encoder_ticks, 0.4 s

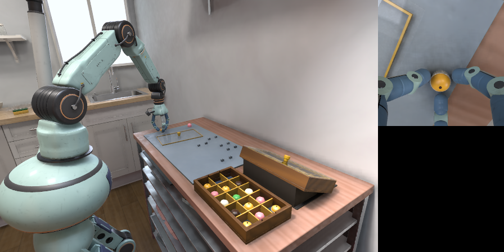R joints -35 42 94 -7 39 -42, 423 312 30, -1 -1 -100, 13 99 -1, 31, tips 0 -23 146, 20 12 147, -20 12 147. Torso joints 279. Base. Camera 28 -789 425, 44 84 -32, 87 -48 -8
1650,2521,3114,1967,2493,1570,31,0,-23,146,20,12,147,-20,12,147,279,0,0,2048

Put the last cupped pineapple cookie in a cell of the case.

1650,2520,3114,1967,2493,1570,6,0,-15,146,13,7,147,-13,7,147,279,0,0,2048
